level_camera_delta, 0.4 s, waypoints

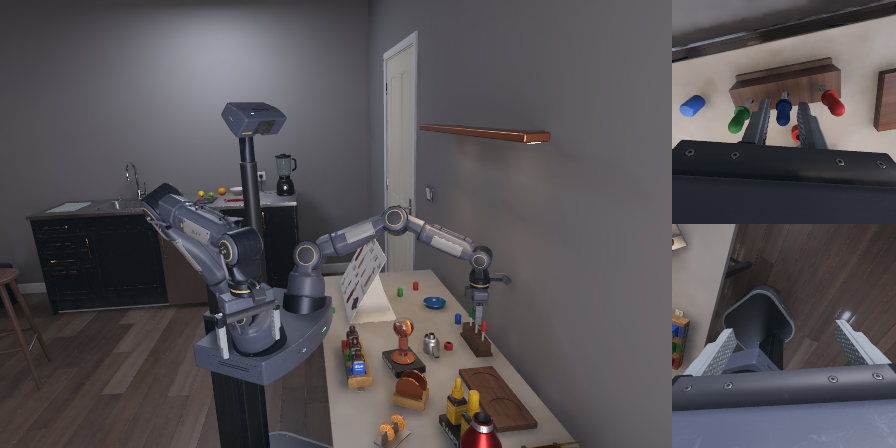R -206 479 806, 0 100 0, -81 0 -58, 110. L 464 704 1290, 0 100 0, -20 0 -98, 29. Base. Camera 808, -1 26 97, 100 4 0

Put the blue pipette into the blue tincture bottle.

R500500500 L500499500500500499494 B500500500
